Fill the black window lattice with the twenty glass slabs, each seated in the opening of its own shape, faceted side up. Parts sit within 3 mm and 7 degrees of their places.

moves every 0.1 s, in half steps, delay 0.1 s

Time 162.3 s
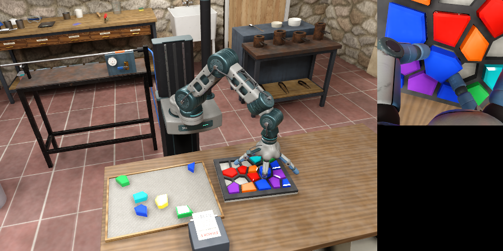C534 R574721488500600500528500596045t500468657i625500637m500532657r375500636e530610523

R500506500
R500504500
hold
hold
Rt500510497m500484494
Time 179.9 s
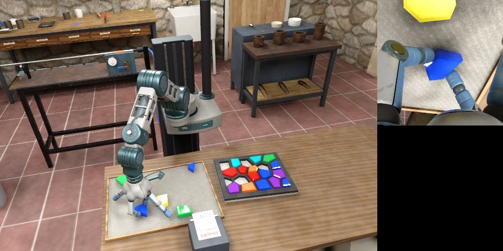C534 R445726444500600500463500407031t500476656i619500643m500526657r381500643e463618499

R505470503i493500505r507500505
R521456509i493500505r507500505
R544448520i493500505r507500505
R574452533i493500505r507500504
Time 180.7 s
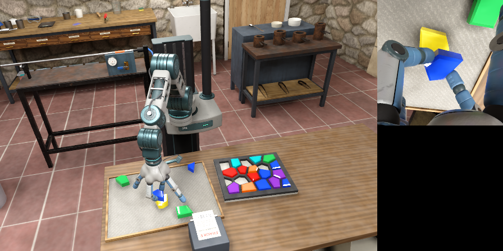C534 R466712453500600500462500407031t500476656i606500652m500526657r397500653e477606511

R619500554i497500502r504500502
R619500554500502500500i497500502r503500501
R619500552i498500501
R621500552
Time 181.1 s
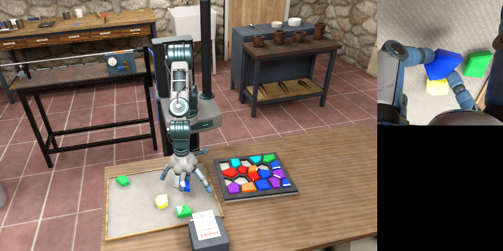C534 R491712464500600500461499408031t500476656i606500652m500526657r401500655e491601519

R621500552502500500500
R619498554i498500501
R619498554502502500500
R619500552
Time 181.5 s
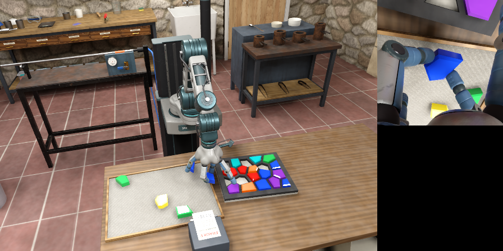C534 R516712475500600500460500408031t500476656i605500652m500526657r403500656e504599527

R619500552i497500501
R619500552
R619500552500502498500
R619500552i496500502m500471484
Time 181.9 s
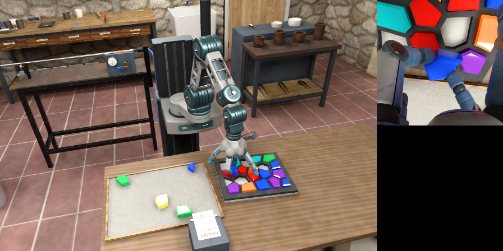C534 R541712486500600500459500409031t500476656i602500654m500526657r403500656e517598533

R616502551
R605506547500500500500
R591514541
R570522530
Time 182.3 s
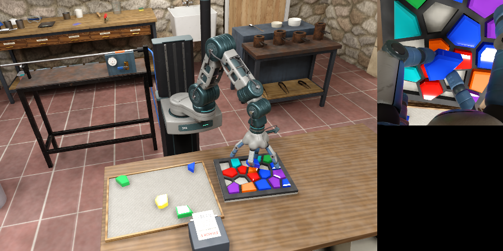C534 R565713497499600500458500409031t500476656i599500655m500526657r403500656e530600538

R547528521
R523528511
R507522502
R500512500
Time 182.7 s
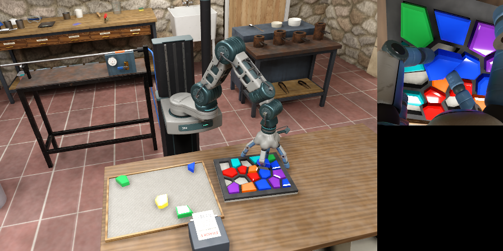C534 R576719502499600500458500409031t500476656i598500656m500526657r403500656e539604538

R498504500
hold
hold
hold
R500500500500502500500
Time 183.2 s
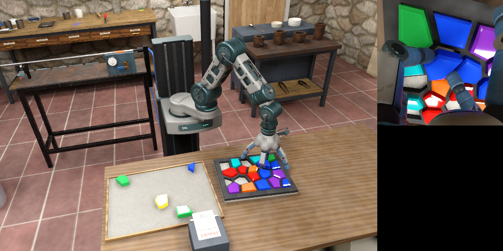C534 R576720502500600500458500409031t500476656i598500656m500526657r403500656e540604537

R500502500
R500506500
R500508500
R500506500
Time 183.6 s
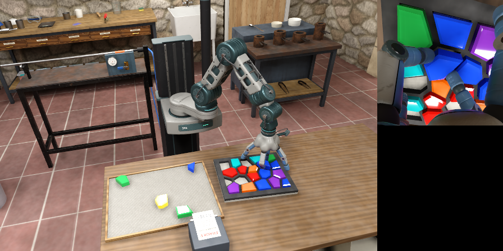C534 R576721502500600500457500410031t500476656i598500656m500526657r403500656e540604537

R500504500
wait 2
Rt500517492i499500500m500472484
R500500500t500508497m500486494
Rt500499500i501500500m500501500
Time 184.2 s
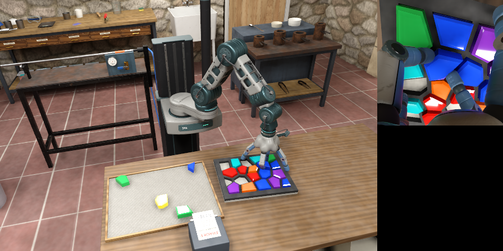C534 R576722502500600500457500409031t500476656i598500656m500526656r403500656e540605536

Rt500498500i501500500m500503500
Rt500498500m500503500
hold
Rt500498500i501500499r498500499
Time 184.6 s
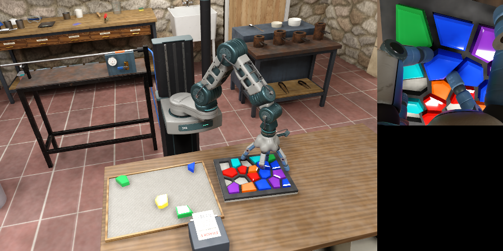C534 R576722502500600500457500409035t500474656i598500656m500527656r403500656e540605536

R500494500
R500486500t500497500m500503501
R500474500i505500497r495500497
R498466500t500498501i515500491r487500493
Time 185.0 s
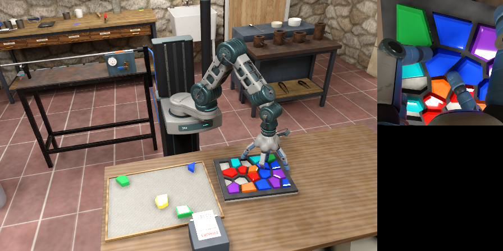C534 R577721502500600500457500410038t500472656i599500655m500529656r401500655e540604537

R500472500i518500489r485500491
Rt500499501i517500489r483500489
Rt500499500i512500491r486500490
Rt500499500i508500494r490500492
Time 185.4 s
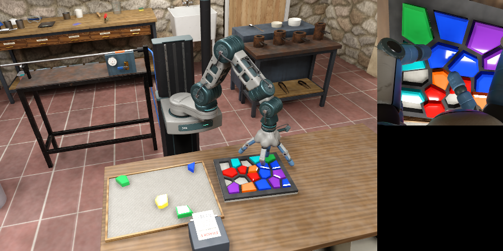C534 R576716502500600500457500410041t500470657i613500647m500530657r389500648e538602539

Rr494500495
R496498501500498500500t500498500m500502500
R488486501500492500500i502500498
R475476500500484500500i501500499r499500499
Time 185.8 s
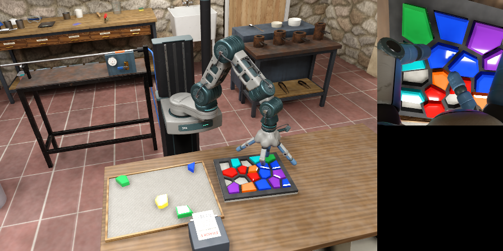C534 R576716502500600500458500409043t500469657i623500639m500530657r377500639e537602539

R457474501500472500500
R436480502500460500500
R420484504500448500500
R408490505500440500500
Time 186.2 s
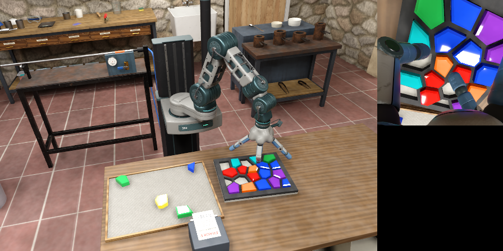C534 R568711502500600500476500403046t500467657i624500638m500532657r376500638e529599542

R404494504500436502500
R402498504502436501500
R404500504502436501500
R404500504500436502500
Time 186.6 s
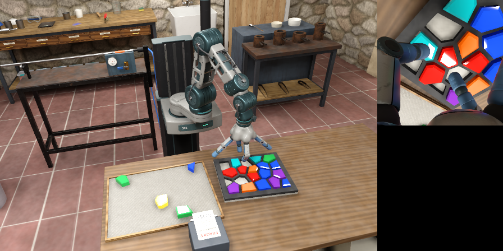C534 R551710503500600499516499401046t500467657i624500638m500532657r376500638e515595545

R404500504500436502500
R406500503500438500500e419496506
R420500502500446500500e411498492
R431500503500456502500e414500487
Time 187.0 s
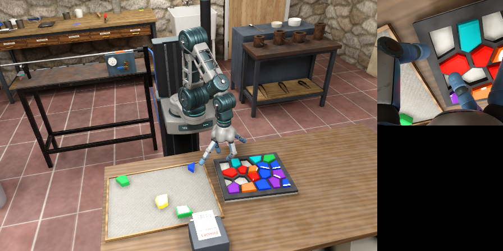C534 R528710504500600500563499423046t500467657i624500638m500532657r376500638e499594547

R437500504500460502500e425502490
R429502504502452500500e427502496
R416506503502444500500e426500500
R414514503500444500500e435502498
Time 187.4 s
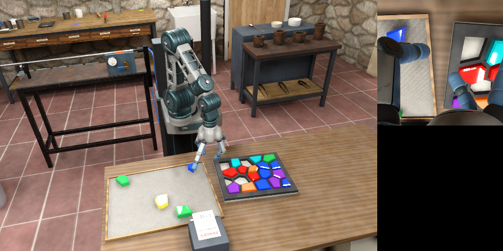C534 R514710505500600500586500448046t500467657i624500638m500532657r376500638e482594546

R425522505500450500500e450502496
R439530503500458500500e468504489
R451534502500468502500e483506482
R471530501500482502500e495506479
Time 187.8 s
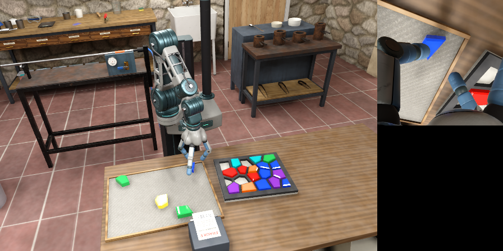C534 R498714505500600500599500483046t500467657i624500638m500532657r376500638e471595545

R488524501500492500500
R496514501
R498506500
hold
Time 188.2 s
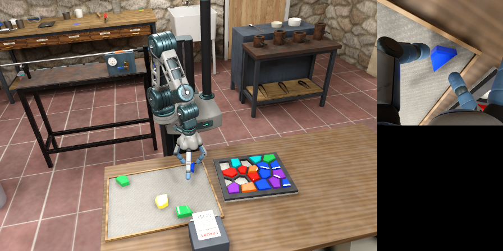C534 R494719506500600500600500493046t500467657i624500638m500532657r376500638e471596541

hold
R500514500t500504500m500496500
R500528498e511512477
R500530498t500504500e508514475
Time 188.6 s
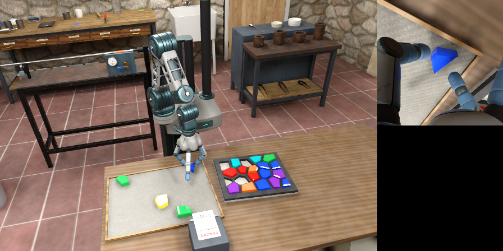C534 R493722506500600500600500492043t500469657i624500638m500531657r376500638e471596540

R500522500t500504500m500496500e506512482
R500512502t500504500m500496500
Rt500504500
Rt500504500m500496500
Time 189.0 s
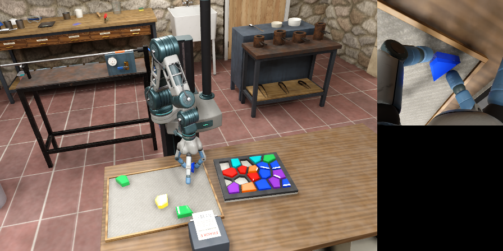C534 R494726505500600500600500492033t500474657i624500638m500526657r376500638e473598536

Rt500504500m500496500
Rt500504500
Rt500499500m500499500
Rt500507497i498500502m500490496r502500502
Rt500514492i494500505m500478488r506500505
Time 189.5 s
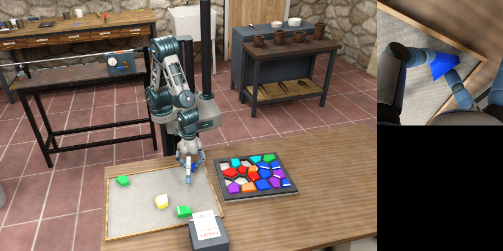C534 R493726505500600500600500492027t500477658i624500638m500523657r376500638e473598536

Rt500520489i493500506m500470482r507500506
Ri493500506r507500506
R500498500i493500505r507500505
R500492500i493500505r507500505
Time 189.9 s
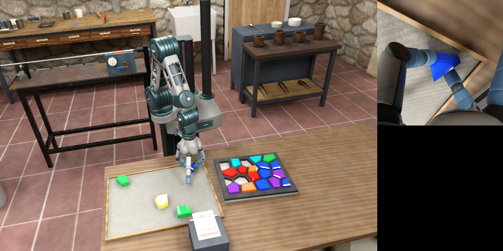C534 R494726505500600500600500492023t500480656i617500644m500522657r383500644e473598536

R500482500i493500505r507500505
R503470497500506500500i493500505r507500505e476496527
R509462494500520500500i493500505r507500505e476498527
R516464490500536500500e485500520
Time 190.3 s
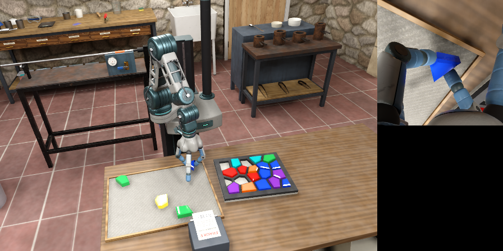C534 R494721505500600500599500489023t500480656i609500650m500522657r391500650e470598539

R527470483500548500500e496502507
R530478482502556500500t500517491i501500499r501500500
R529482482500562500500i503500498r499500499
R530488482500564500500
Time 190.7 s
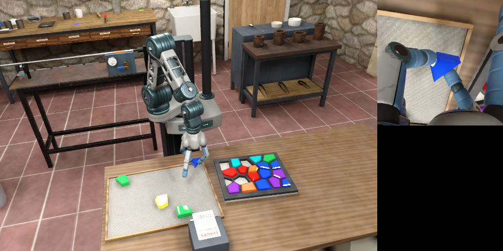C534 R499715502500600500589500454023t500480656i605500652m500522657r395500653e469597541

R532490479500562500500i499500500r503500501
R530492480500562500500
R530494480500562498500r505500502
R532494481500562498500i495500502m500471482r505500503
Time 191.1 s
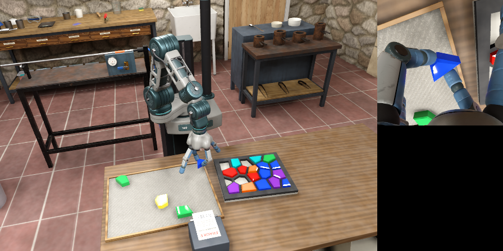C534 R506713498500600500559500419023t500480656i605500652m500522657r397500653e473598538

R530496482500562500500i494500503r505500502
R530498482500562500500
R530498480500562500500i495500502
R530498480500562500500
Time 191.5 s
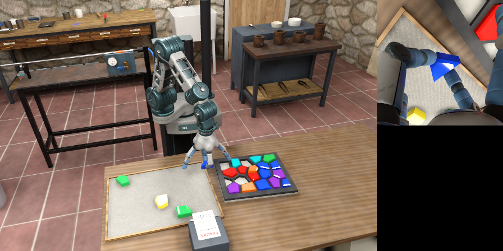C534 R512713494500600500517500401023t500480656i600500655m500521656r403500656e477599535

R530500482500562500500
R532502481498562500500
R532500481498564499500
R530502480500564498500
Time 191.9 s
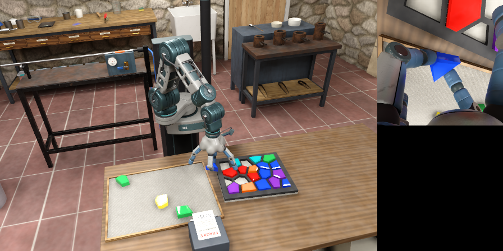C534 R519713490500600500472500404023t500480656i597500656m500521656r403500656e483600531

R530502480500562500500
R530504480500562500500
R530504482500562500500
R530504482500562500500
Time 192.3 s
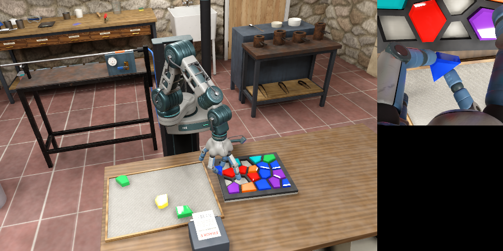C534 R525713486500600500432500427023t500480656i597500656m500521656r403500656e488601527

R530506482498562500500
R529508482498558499500
R525510485500552498500
R519512487500542500500
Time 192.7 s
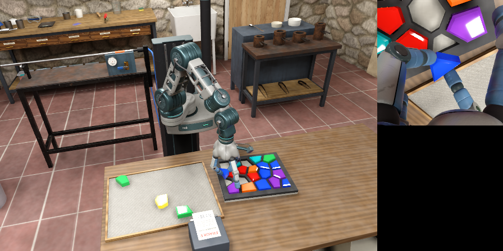C534 R531715482500600500407500463023t500480656i597500656m500521656r403500656e494603524

R518518489500534500500
R511522493498522500500
R505522497
R500516500500502500500
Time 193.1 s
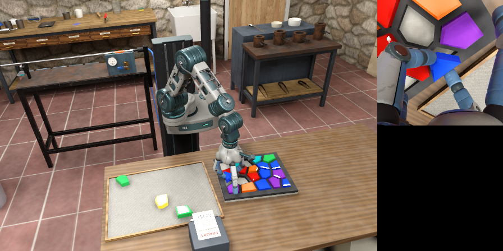C534 R534719480500600500401500484023t500480656i597500656m500521656r403500656e499605521

hold
hold
R500500500
hold
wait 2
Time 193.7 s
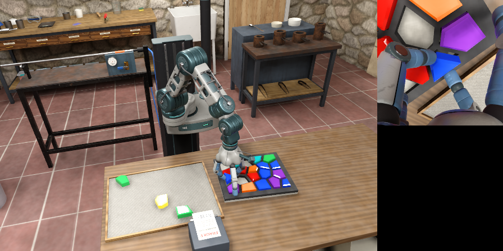C534 R534720480500600500401500484023t500480656i597500656m500521656r403500656e500606520

hold
R500502500
R500504500t500517492m500470481
R500506500
R498508500
R498510500
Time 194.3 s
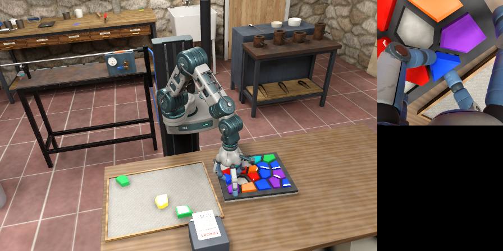C534 R535722480500600500401500484023t500479656i597500656m500521656r403500656e500606519

R500508500
R500508500
R500506500
R500504500
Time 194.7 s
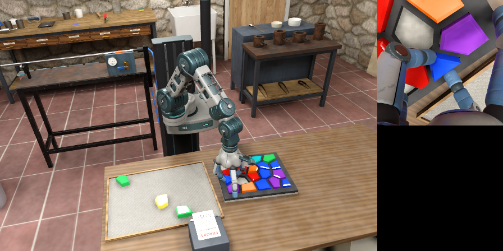C534 R534724480500600500401500484023t500479656i597500656m500521656r403500656e501607519

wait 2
Rt500513494m500477488
Rt500505498m500492496
Rt500499500m500501500
Rt500497500m500503500
Rt500497500
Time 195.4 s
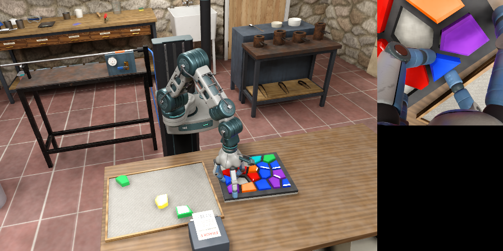C534 R534724480500600500401500484026t500478657i597500656m500523657r403500656e501607518

hold
Rt500499500i503500498m500501500r497500498
Rt500498500i513500493m500502500r487500493
R500498500t500498501i520500488m500503501r480500488
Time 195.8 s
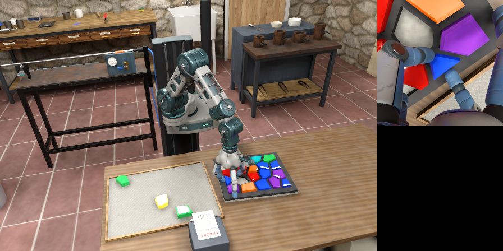C534 R534724480500600500401500484030t500475657i598500655m500524656r402500655e501607518

R500490500t500498501i519500488r481500488
R500480500i511500492r488500492
R500470500t500499500i507500495r493500495
R500468500i505500497r495500496
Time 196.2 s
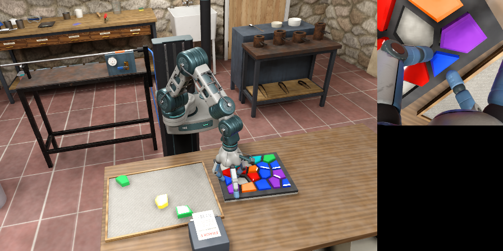C534 R534721480500600500401500484035t500473658i618500643m500527657r382500643e500606519

R500478500m500501500r495500496
Ri504500497
hold
Rr499500499
hold
